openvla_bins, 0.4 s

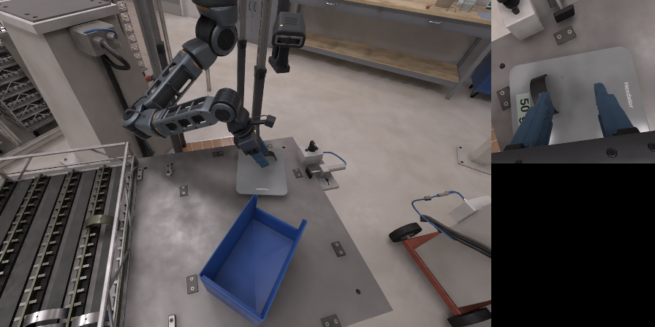R 60 -23 727, 50 59 64, -2 74 -67, 52. Camera 610, 4 -67 -74

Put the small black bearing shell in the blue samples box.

137 102 149 129 114 112 141
